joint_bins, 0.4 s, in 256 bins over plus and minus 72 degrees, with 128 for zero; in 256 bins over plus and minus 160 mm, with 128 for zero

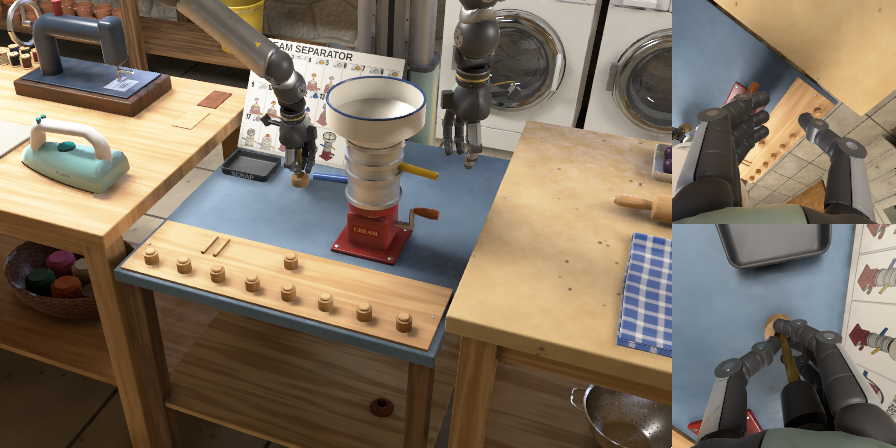R joints 65 25 -124 107 -53 -26 -8, 268 -121 41, -14 1 -99, -99 9 14, 5, tips 0 -12 144, 23 -2 144, 0 11 147, -23 1 144. L joints 110 53 -127 106 -67 6 -9, 495 334 296, -1 0 -100, 86 51 -1, 34, tips 0 26 145, 23 -25 147, 0 -25 147, -23 -25 147. Torso joints 867. Base. Camera 1735 573 1010, -76 -31 -58, -37 93 -1

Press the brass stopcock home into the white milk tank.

136 129 133 140 117 131 140 0 128 128 128 128 128 128 128 128 128 128 128 128 128 128 128 128 128 128 128 68 128 128 128 128 128 128 128 128 128 128 128 128 128 128 128 128
